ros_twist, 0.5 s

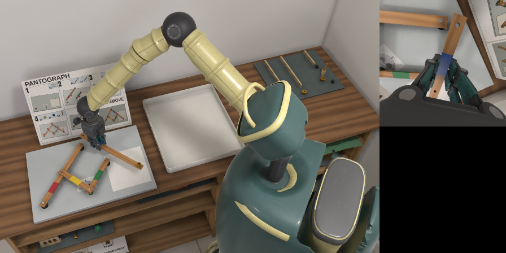R 802 -115 87, 0 0 -100, -10 -99 0, 21. Base. Camera 13 668 1497, 26 -57 -78, -90 -43 1

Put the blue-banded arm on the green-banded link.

twist: {linear: {x: 0.007, y: 0.009, z: -0.016}, angular: {x: -0.01, y: -0.01, z: -0.04}}
gripper: {position: 0.010}
cmd_vel: {linear: {x: 0.000, y: 0.000}, angular: {z: 0.000}}
